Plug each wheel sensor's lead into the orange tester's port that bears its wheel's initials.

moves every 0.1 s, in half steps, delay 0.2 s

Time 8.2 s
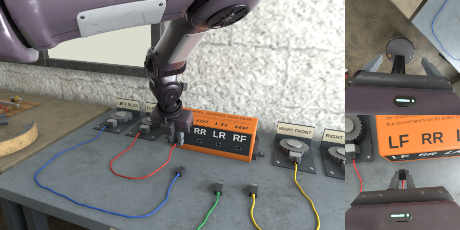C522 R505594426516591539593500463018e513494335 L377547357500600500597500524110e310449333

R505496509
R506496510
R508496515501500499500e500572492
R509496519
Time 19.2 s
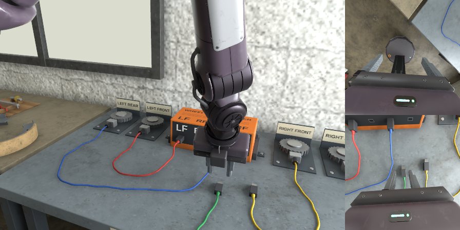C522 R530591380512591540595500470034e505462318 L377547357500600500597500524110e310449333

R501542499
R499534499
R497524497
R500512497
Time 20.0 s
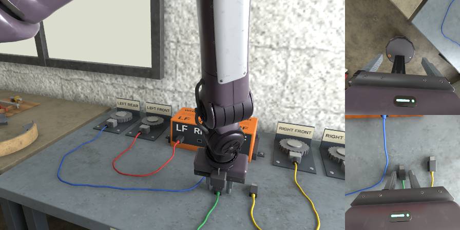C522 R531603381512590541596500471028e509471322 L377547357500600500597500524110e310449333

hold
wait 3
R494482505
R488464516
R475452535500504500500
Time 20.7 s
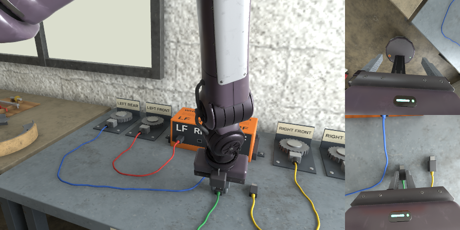C522 R530603381512591540596500471018e509470322 L377547357500600500597500524110e310449333

R463450552500506500500
R455462567499506499500
R454478578500506500500
R460496584500506500500e516546534
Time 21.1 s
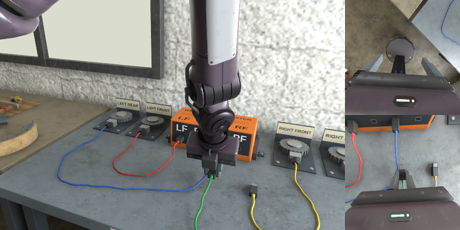C522 R524593390514591540595500468018e508467321 L377547357500600500597500524110e310449333

R469506586500506500500e520562538
R486512571e519566534
R503510554501502499500
R507504532
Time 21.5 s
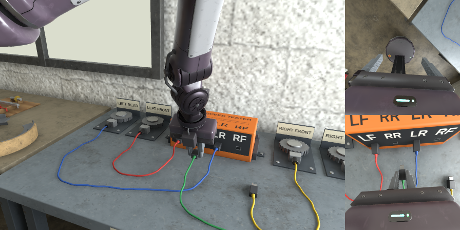C522 R516593409515591539593500464018e512479328 L377547357500600500597500524110e310449333

R503498516
hold
R500496500
hold
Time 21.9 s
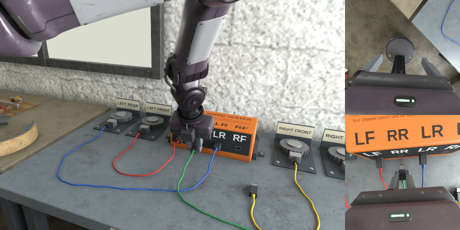C522 R518594416516591539593500464018e513484330 L377547357500600500597500524110e310449333

hold
R504498510501502501500
R507496520
R507496520
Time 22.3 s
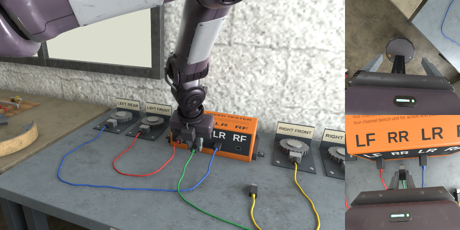C522 R518594417516590540593500463018e513485330 L377547357500600500597500524110e310449333

R508498515
R504498510
R504496510
R503496513
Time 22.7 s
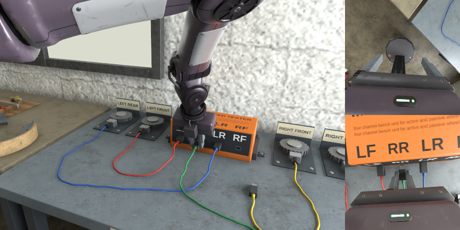C522 R520594422515591540593500463018e513489331 L377547357500600500597500524110e310449333

R506496516
R509496522
R509496522504500499500
R510496523
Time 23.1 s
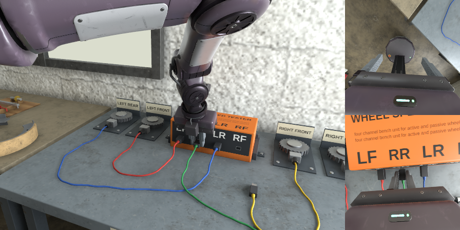C522 R521594424515591538593500463018e514494332 L377547357500600500597500523110e310449333

R509496519
hold
R508496515
R502496506
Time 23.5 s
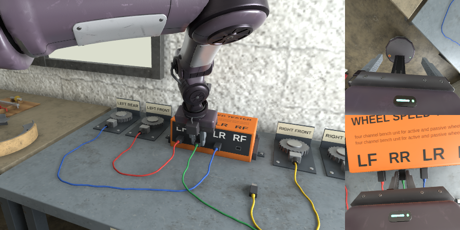C522 R521594425515591539593500463018e514496332 L377547357500600500597500523110e310449333

R499496496503502497500
R498496494
R498496494
hold
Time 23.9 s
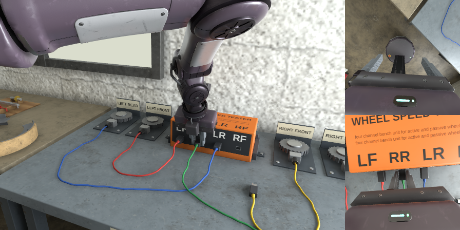C522 R521594425516591539593500463018e514493332 L377547357500600500597500524110e310449333

hold
R499496496500500500516
hold
hold
hold
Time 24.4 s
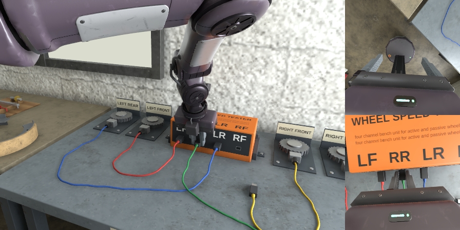C522 R521594425516591539593500463018e514493332 L377547357500600500597500524110e310449333

hold
R497496497
R497494497
R496480490
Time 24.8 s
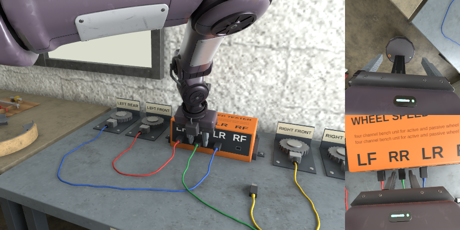C522 R521594424516591539593500463034e514493332 L377547357500600500597500524110e310449333

R497462476
R507456448500498500500
R522462422
R538474410
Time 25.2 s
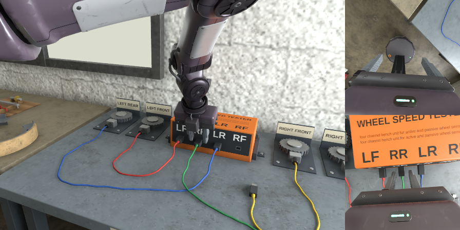C522 R522587416516591539593500463034e512482329 L377547357500600500597500524110e310449333

R551488409501498501500
R562498413
R564502416500498500500
R566504420e491480484
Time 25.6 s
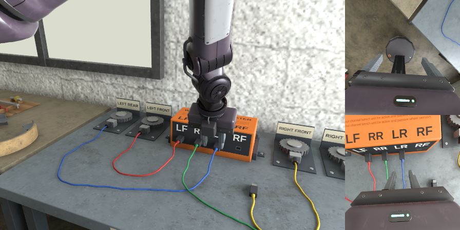C522 R533585399515590540593501464034e508468319 L377547357500600500597500524110e310449333

R565508423500498500500e494490490
R559512431
R548514446500498500500
R530514465
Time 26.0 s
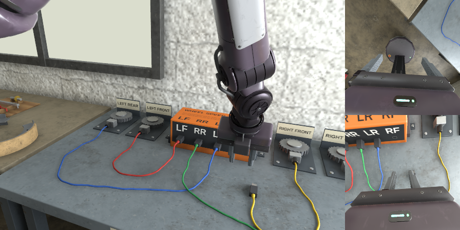C522 R547587383514591540594501465034e507465316 L377547357500600500597500524110e310449332

R514514482
R505508493
hold
hold
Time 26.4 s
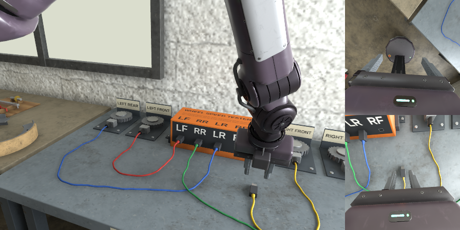C522 R552590378514591540594501466034e508467316 L377547357500600500597500524110e310449332

hold
R499514499
R497532500499500499500
R497542500499498499500
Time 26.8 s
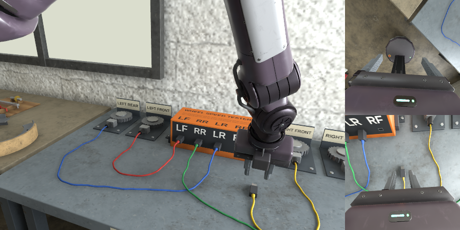C522 R552591378514591540594501466034e509468316 L377547357500600500597500524110e310449332

R499542499
R500534497
R499522499
R497512497
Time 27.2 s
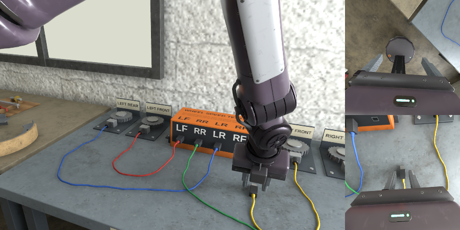C522 R552601379514591539594500467034e511475319 L377547357500600500597500524110e310449332

R497506497500500500466
R500502497
hold
R499500499
